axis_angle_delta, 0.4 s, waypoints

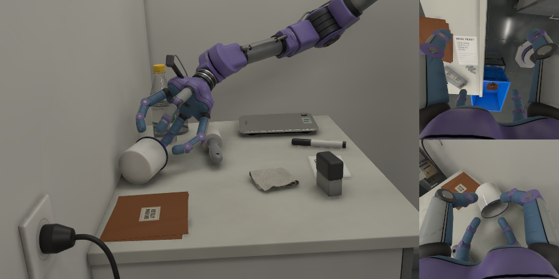R 703 -648 83, 87 3 -50, -39 -59 -71, 74, tips 0 -47 179, 47 0 179, 0 47 179, -47 0 179. L 737 258 187, 0 0 -100, 0 -100 0, 195, tips 0 110 179, 110 0 179, 0 -110 179, -110 0 179. Camera 1394 99 408, -72 -62 -32, -64 77 -6

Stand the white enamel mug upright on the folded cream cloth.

right position: 3.3 1.3 -0.2; rotation: 0.58 0.72 -0.38 0.2; gripper: 7.5; thumb: 0.0 0.0 0.0; index: 0.0 0.0 0.1; middle: 0.0 0.0 0.0; ring: 0.0 0.0 0.0
left position: 0.0 0.0 0.0
